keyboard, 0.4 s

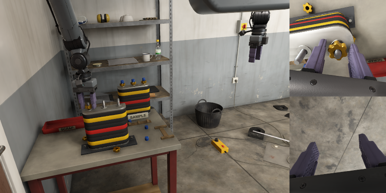R 580 225 1074, 0 100 0, 71 0 71, 76. L -275 348 831, 0 100 0, -99 0 11, 42. Base. Camera 573, -2 36 93, 100 5 0

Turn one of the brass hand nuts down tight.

L> q49 x40
